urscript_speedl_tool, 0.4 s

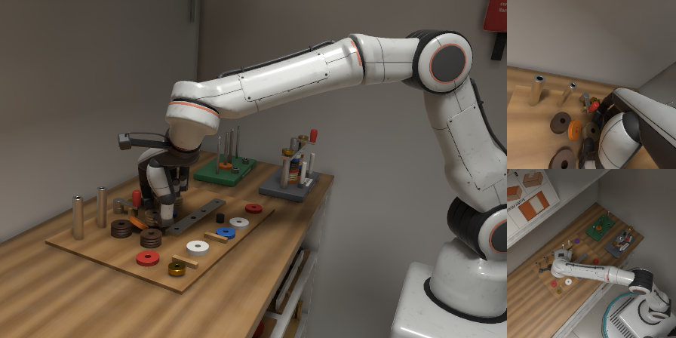R -166 394 815, 0 100 0, -48 0 88, 18, tips 24 38 154, 24 94 156, 9 62 98, -14 57 87, -30 57 78. Base. Camera 1276, 3 31 95, 100 -9 0

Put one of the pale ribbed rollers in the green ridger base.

speedl(in_tool([-0.096, 0.091, -0.129, 0.00, -0.01, -0.42]), a=5)
rq_move(249)
set_thumb([0.001, 0.004, 0.001])
set_index([0.001, -0.004, 0.000])
set_middle([0.003, 0.000, -0.013])
set_ring([0.001, 0.003, -0.012])
set_little([-0.003, 0.003, -0.009])
set_base([0.000, 0.000, 0.000])
